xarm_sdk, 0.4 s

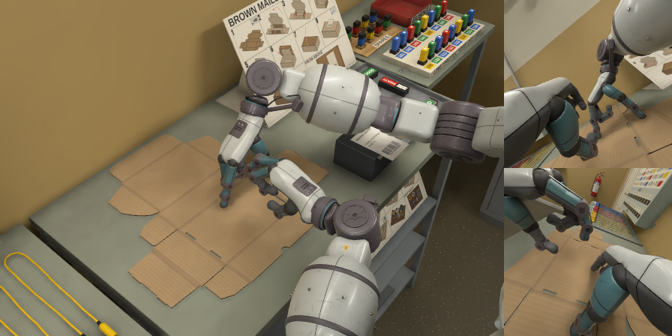R 771 -51 17, -19 2 -98, 12 99 0, 86, tips 22 -15 151, 22 129 153, 8 54 93. L 693 -7 88, 73 2 -68, -68 -1 -73, 38, tips 22 -18 143, 22 -98 145, 8 -54 93. Base. Camera 141 670 952, 48 -56 -68, -76 -65 0
right.set_servo_cartesian([771.0, -50.9, 17.3, -179.8, -11.3, 172.9])
right.set_gripper_position(616)
right.move_thumb(21.6, -15.0, 150.8)
right.move_index(21.7, 128.8, 152.7)
right.move_middle(8.4, 54.4, 92.6)
left.set_servo_cartesian([692.7, -7.3, 88.4, -132.9, 0.4, -88.5])
left.set_gripper_position(271)
left.move_thumb(22.4, -17.9, 142.8)
left.move_index(22.3, -98.3, 144.8)
left.move_middle(8.4, -54.2, 92.9)
base.move(0.0, 0.0, 0.0)

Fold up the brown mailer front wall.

right.set_servo_cartesian([769.4, -52.6, -4.8, -178.8, -12.2, 172.8])
right.set_gripper_position(509)
right.move_thumb(18.3, -7.9, 151.8)
right.move_index(20.7, 111.8, 156.8)
right.move_middle(8.4, 54.4, 92.5)
left.set_servo_cartesian([654.5, -7.1, 62.2, -148.7, 0.6, -90.2])
left.set_gripper_position(272)
left.move_thumb(22.4, -18.5, 143.0)
left.move_index(22.3, -99.2, 144.6)
left.move_middle(8.5, -54.2, 93.0)
base.move(0.0, -0.2, 0.0)
